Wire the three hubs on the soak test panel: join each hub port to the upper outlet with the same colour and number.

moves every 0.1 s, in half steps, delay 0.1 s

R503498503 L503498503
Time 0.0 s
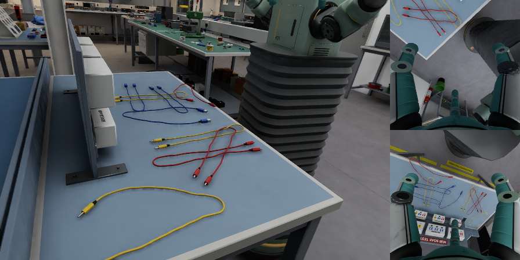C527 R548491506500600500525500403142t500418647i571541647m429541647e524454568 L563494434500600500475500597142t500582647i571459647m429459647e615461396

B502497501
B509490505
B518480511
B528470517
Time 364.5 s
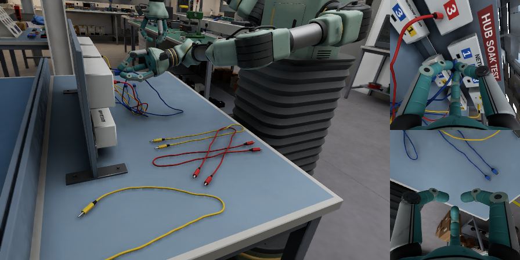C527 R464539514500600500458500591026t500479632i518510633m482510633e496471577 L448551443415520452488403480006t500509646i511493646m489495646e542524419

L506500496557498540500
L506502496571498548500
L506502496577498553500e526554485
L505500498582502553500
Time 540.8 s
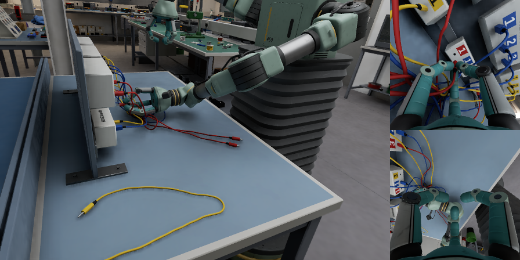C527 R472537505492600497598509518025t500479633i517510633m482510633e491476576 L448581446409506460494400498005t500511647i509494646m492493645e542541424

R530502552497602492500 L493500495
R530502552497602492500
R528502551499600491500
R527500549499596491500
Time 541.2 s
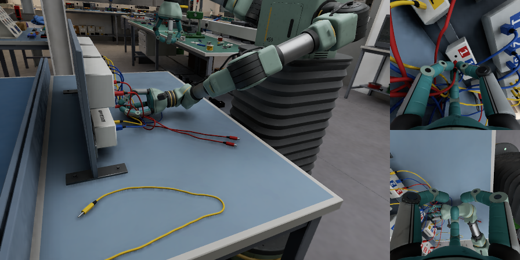C527 R477538515495600498591504458025t500479633i517510633m482510633e492479585 L446582444409506460494400497005t500511647i509494646m492493645e541540425

R523500543501584494500
R520500535502568496500
R516500524502548496500e508504517
R512498514501532498500
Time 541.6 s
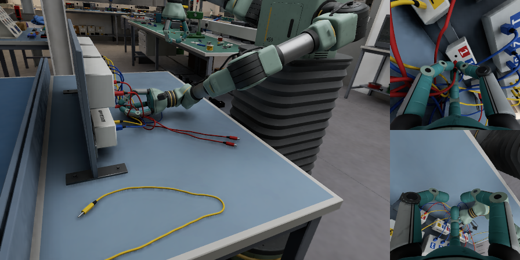C527 R481539523499600499557500418025t500479633i517510633m482510633e495482592 L446582444409507460494400497005t500511647i509494646m492493645e541540425

hold
R504496502
hold
hold
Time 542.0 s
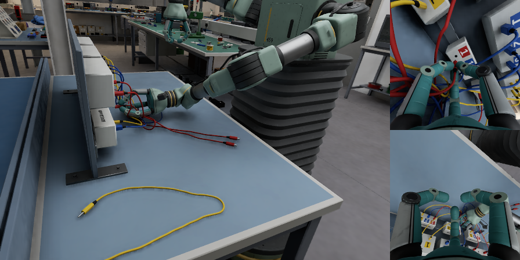C527 R482539525500600500544500410025t500479633i517510633m482510633e496482594 L446582444409507460494400497005t500511647i509494646m492493645e541540425

hold
L493496497
L483496493
L477496488
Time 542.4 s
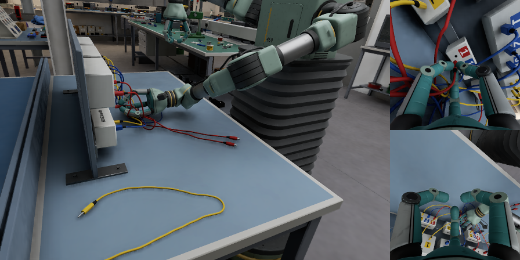C527 R482539525500600500545500410025t500479633i517510633m482510633e496482594 L445582444409507460494400497005t500511647i509494646m492493645e541540425

L477496488
L481496488
L484496491
L488498493499500502500
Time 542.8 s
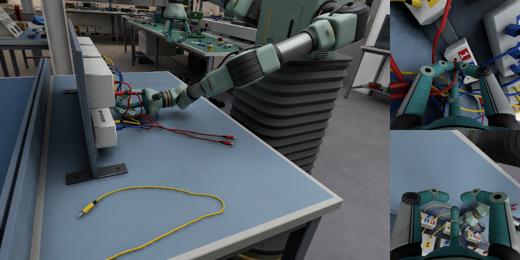C527 R482539525500600500545500411025t500479633i517510633m482510633e496482594 L441582443409506460494400497005t500511647i509494646m492493645e540539427

L490498493498498504500
L492500492t500488494i487508492m511508493
L492498492498496504500t500486493i485509491m513509492
L494498493498498504500t500485492i484510490m514510491
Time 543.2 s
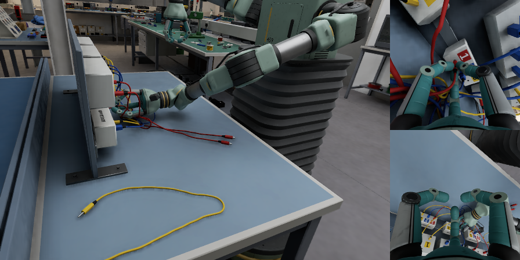C527 R482539525500600500545500411025t500479633i517510633m482510633e496482594 L440582442409505460495400498005t500511647i509494645m492493645e539540429

hold
hold
hold
L491496490
L488496486
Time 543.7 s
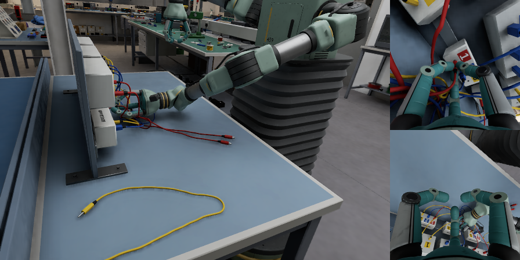C527 R482539525500600500545500411025t500479633i517510633m482510633e496482594 L439582442409504459496400499005t500511647i509495645m492494645e539541430

L484496482
L478496480
L476496479
L480496481
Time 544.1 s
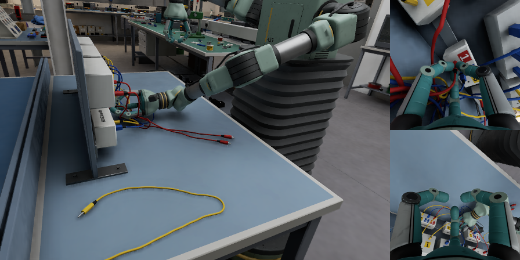C527 R483539525500600500545500411025t500479633i517510633m482510633e496482594 L438582441409504459496400498004t500511647i508494645m492494645e539541431

hold
R499500497
L484496482
hold
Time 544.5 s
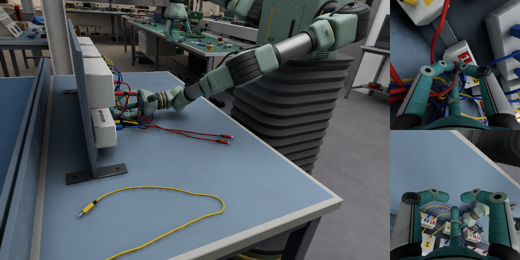C527 R483539525500600500545500411025t500479633i517510633m482510633e495482593 L438582441409504460496400498004t500510646i508494645m492494644e539541431

hold
L487496486
L492496488
L497496492e495494507
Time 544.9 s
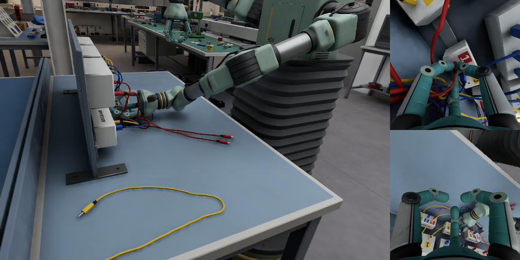C527 R483539525500600500545500411025t500479633i517510633m482510633e495482593 L438582441409504460496400498004t500510646i509494645m492494644e539541431

L502498496
L505498498
L504498500
hold
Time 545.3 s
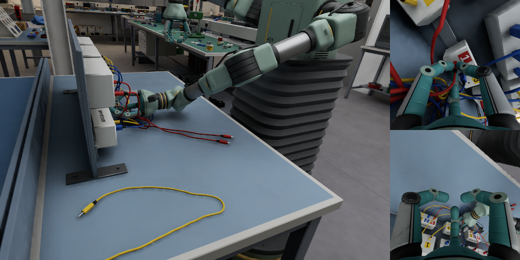C527 R482539525500600500545500411025t500479633i517510633m482510633e495482593 L438582441409504459497400499005t500511647i509495645m492494645e539540431

hold
hold
hold
hold
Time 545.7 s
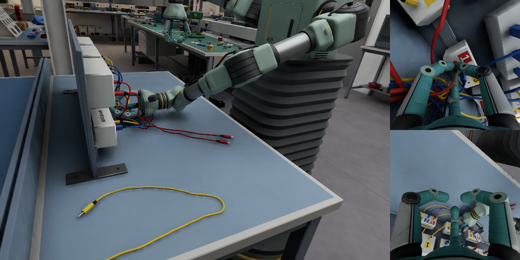C527 R482539525500600500545500411025t500479633i517510633m482510633e496482594 L438582441409504459497400499005t500511647i509495646m492494645e539540430

Lt500487493i486508491m512509492
Lt500496497i495503496m504504497
Lt500506499i506497500m494498501
Lt500510500i509495501m490496502
Lt500510500i510494501m489495502
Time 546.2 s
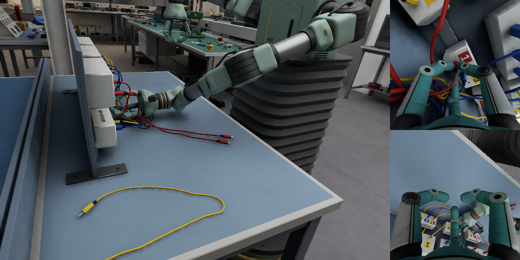C527 R482539525500600500545500411025t500479633i517510633m482510633e496482594 L438582441409504459497400498008t500513646i510494645m491494645e539540430

Lt500506501i509495502m490494502
Lt500501500m491494502
Li504498501
L506500501m493495502
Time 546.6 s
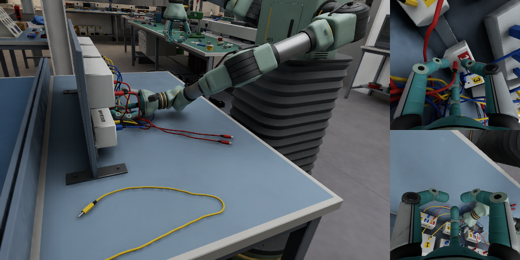C527 R482539525500600500545500411025t500479633i517510633m482510633e496482594 L438582441409504459497400498026t500522647i519489647m483491646e539540430

L510500502m494495501
L515500504
L520500509i501500500m496495501
L535496515i500500501
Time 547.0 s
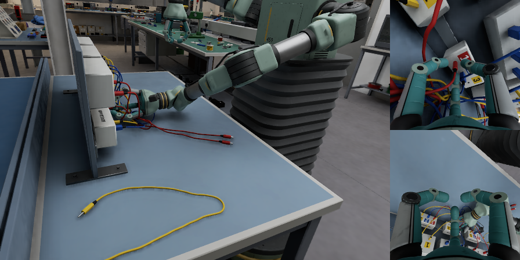C527 R482539525500600500545500411025t500479633i517510633m482510633e496482594 L439582441409504459497400498029t500521647i521488647m480490646e539540430

L554488526i499500500m497495502
L573466532m498496502
L584432532501504498500i499500499e517486440
L590410513i499500500m500499501e521468422
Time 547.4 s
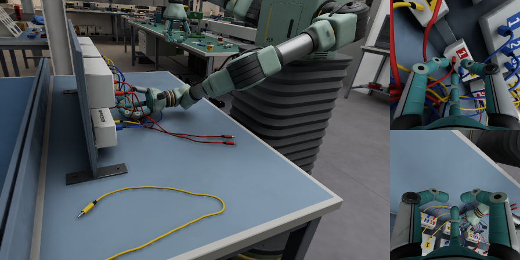C527 R482539525500600500545500411025t500479633i517510633m482510633e496482594 L446580445409504459496400499030t500521647i520489647m479487647e541541425

L591404480501506498500i499500500m502503499
L591418446501506498500m503504499
L588434416501506498500i499501500m503503499
L587442400501506498500m502502499e571446380
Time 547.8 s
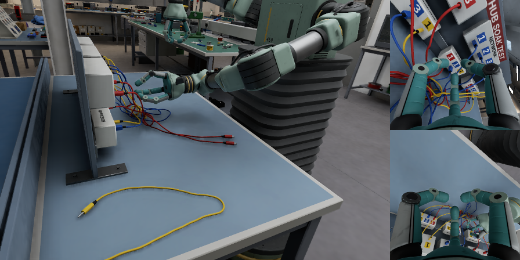C527 R482539525500600500545500411025t500479633i517510633m482510633e496482594 L462565444408506462494400498029t500521647i519489647m480488647e547535409

L584448395500506500500e577440387
L584448395501506498500e586432391
L584450397501506498500e593430401
L584450397501506498500e603428407
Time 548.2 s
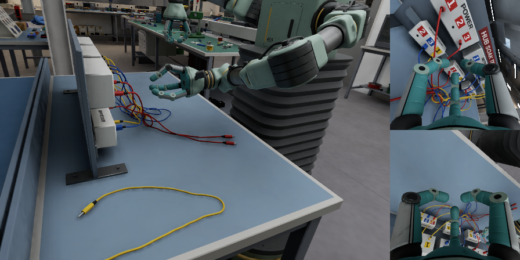C527 R482539525500600500545500411025t500479633i517510633m482510633e496482594 L476556427406507466493400498026t500521647i518490647m482489647e560525388

L584450397501506498500e613424416
L580452400e616432428
L574456408501504498500e618434438
L562464427501504498500e601454458
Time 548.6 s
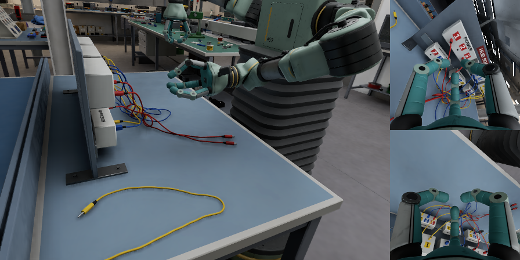C527 R482539525500600500545500411025t500479633i517510633m482510633e496482594 L491548408405509469491400497026t500521647i518490647m482489647e580512373

L544474449e581472469
L525484472
L512492488
hold
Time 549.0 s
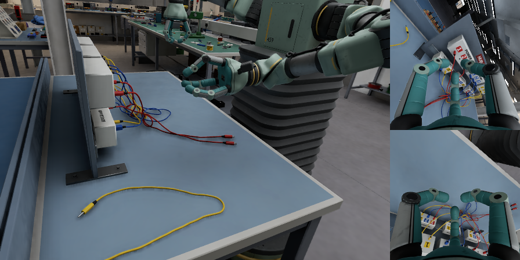C527 R482539525500600500545500411025t500479633i517510633m482510633e496482594 L500543398405510471490401497026t500521647i518490647m482489647e596506366

L502496501500500500500
hold
hold
B499503500
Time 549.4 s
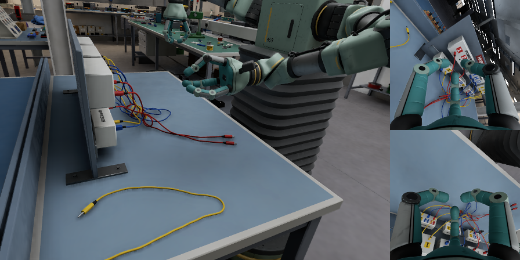C527 R482539525500600500545500411025t500479633i517510633m482510633e496482594 L500543397405510471490401497026t500521647i518490647m482489647e597506366

B498513500
L503498499 B496527500
B494541499
R511492485502500501500 B491552500
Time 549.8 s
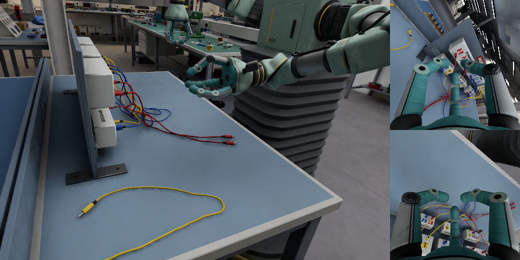C527 R485540521500600499544499410025t500479633i517510633m482510633e498482590 L503543394405510471490401498026t500521647i518490647m482489647e599506362

B490559500
B490562500
B491560499
B491553500
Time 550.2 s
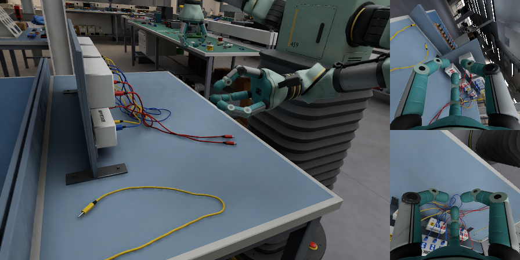C527 R500538499500600500545500410025t500479633i517510633m482510633e511482571 L518543371405510471491401497026t500521647i518490647m482489647e613506343

B493543500
B495530500
B498516500
hold
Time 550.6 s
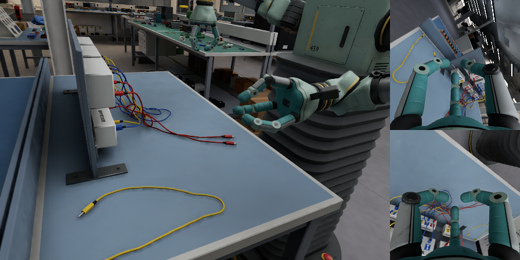C527 R509539485500600500544501410025t500479633i517510633m482510633e522483556 L527543358405510471491401497026t500521647i518490647m482489647e622506328

hold
hold
hold
hold
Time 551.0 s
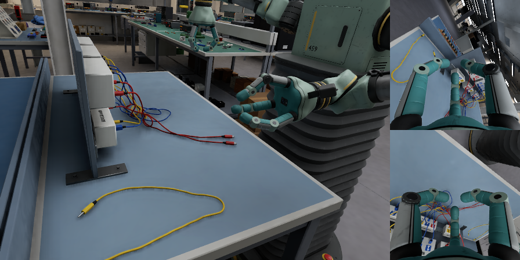C527 R508539487500600500544500410025t500479633i517510633m482510633e522483555 L526543359405510471490401497026t500521647i518490647m482489647e622506327

hold
hold
hold
hold
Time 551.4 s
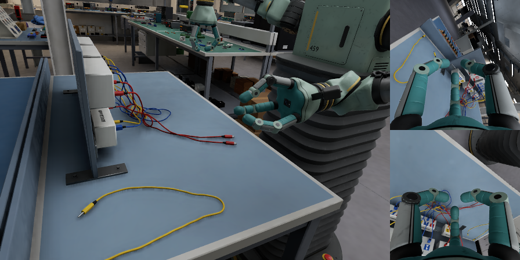C527 R509539485500600500544500410025t500479633i517510633m482510633e522482555 L527543358405510471490401497026t500521647i518490647m482489647e623506327

hold
hold
R511504479500502500500 L501496509
R518512453 L501496518
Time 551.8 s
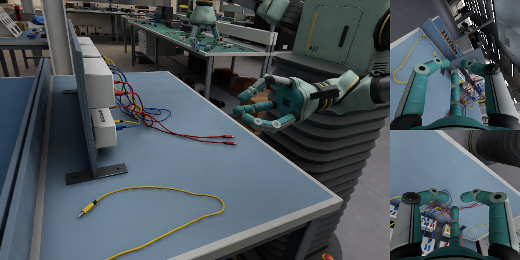C527 R509539486500600500544500410025t500479633i517510633m482510633e522482555 L526543358405510471490401497026t500521647i518490647m482489647e623506327

R528524419501506498500 L499496522
R536532396500508496500 L499498517
R543536379500510496500 L500498511
R546536374500508496500
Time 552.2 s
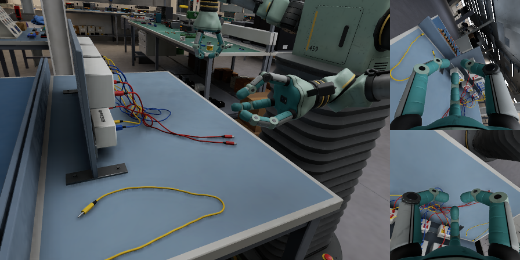C527 R513544472501600500541500409025t500479633i517510633m482510633e517484544 L526543362405510471490401497026t500521647i518490647m482489647e621507328

R546536374500508496500
R545538376500508496500
R545538376499510497500
R544540377499510497500
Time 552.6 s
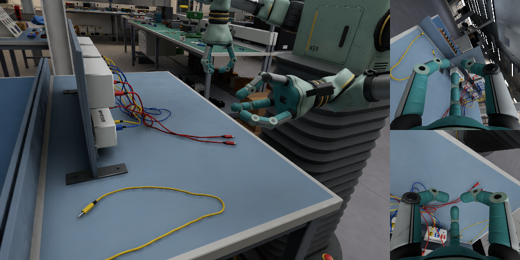C527 R521551449504600501536499407025t500479633i517510633m482510633e511488521 L526543362405510471490401497026t500521647i518490647m482489647e620507328

R542546381499510497500
R539558390500508496500
R530582415499506497500 L501496503
R520604443e509570434
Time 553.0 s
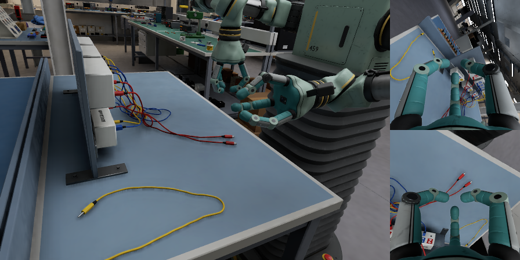C527 R528560428507600501531499405025t500479633i517510633m482510633e511494499 L526543362405510471490401497026t500521647i518490647m482489647e620507328

R511614474
R505606493
R503580503
R501552503
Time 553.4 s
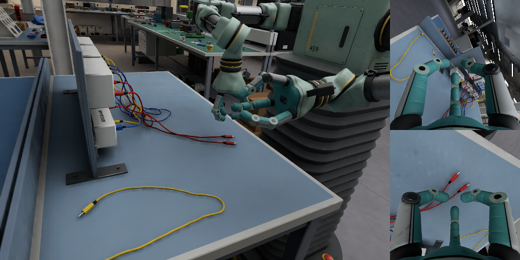C527 R530579422507600501530499405025t500479633i517510633m482510633e512507490 L526543362405510471490401497026t500521647i518490647m482489647e620507328

R501524503
hold
hold
hold
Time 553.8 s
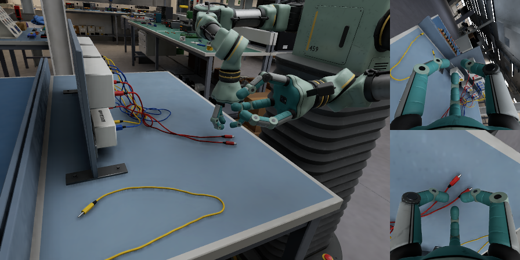C527 R530584422507600501530499405025t500479633i517510633m482510633e513512490 L526543362405510471490401497026t500521647i518490647m482489647e620507328

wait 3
R498498504 L500496504
L499496506
hold
hold
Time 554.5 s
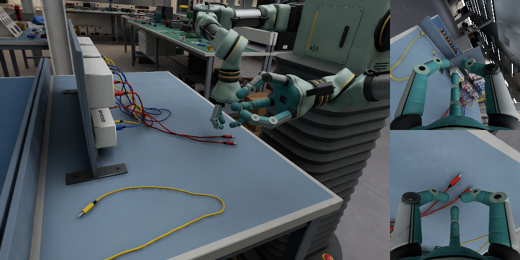C527 R530584423507600501530499405025t500479633i517510633m482510633e512512490 L526543362405510471490401497026t500521647i518490647m482489647e620507328

hold
R508502506500502500500
R517512507
R531528513500506500500
R538542518500508500500
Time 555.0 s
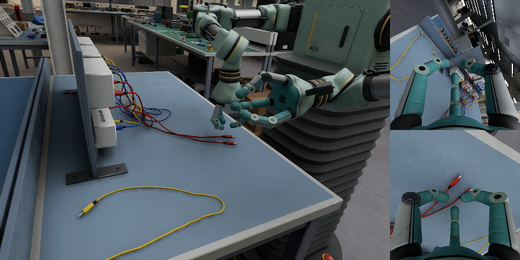C527 R531585423507600501529499404025t500479633i517510633m482510633e512512490 L526543362405510471490401497026t500521647i518490647m482489647e620507328

R536544518
R523538512500504500500
R510528507
R505522504
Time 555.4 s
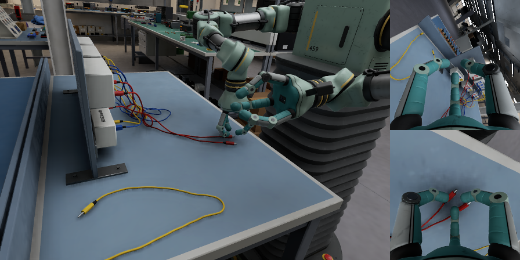C527 R537592425507600501526499403025t500479633i517510633m482510633e513518491 L526543362405510471490401497026t500521647i518490647m482489647e620507328

R501514503
R501508503
hold
hold
